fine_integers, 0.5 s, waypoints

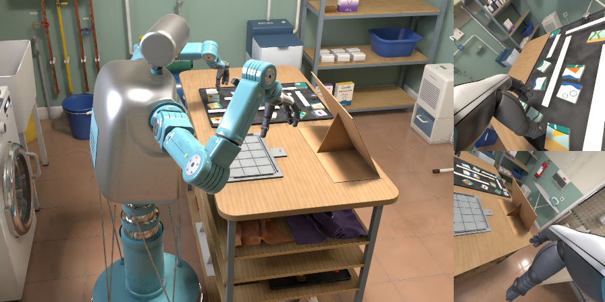R 360 -400 362, 0 0 -100, 92 38 0, 96, tips 15 -12 123, 21 106 124, 4 106 125. L 483 491 103, 0 -1 -100, -65 -76 0, 63, tips 15 -8 124, 24 -86 126, 6 -86 125. Base. Camera -195 -1560 1050, 28 81 -52, 95 -32 2
36045,-40023,36216,17426,26135,-20,9600,1503,-1201,12308,2119,10563,12425,406,10632,12533,48309,49114,10316,29415,-10858,37,6319,1526,-786,12446,2398,-8602,12558,597,-8607,12534,0,0,0

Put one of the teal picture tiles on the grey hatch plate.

36056,-40021,36211,17427,26135,-32,9600,1500,-1198,12309,2123,10560,12426,403,10630,12534,46493,55289,4492,31151,-4057,-23,6396,1539,-697,12443,2395,-8585,12556,600,-8543,12532,-2,-1,1
